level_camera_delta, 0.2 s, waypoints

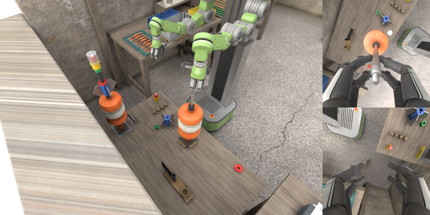R -71 846 1214, -1 100 0, -54 0 -84, 54, tips 18 -35 146, 18 35 147, -18 34 147, -18 -35 146. L 148 677 681, 1 100 0, 38 0 92, 9, tips 18 11 145, 18 -14 145, -18 -4 142, -18 6 142. Base. Camera 1235, -4 77 64, 100 6 0

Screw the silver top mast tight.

R500500500500500500501i500500500m500500500r500500500 L495499493500556500491t500472483i500540474m500531478r500468478 B500500500
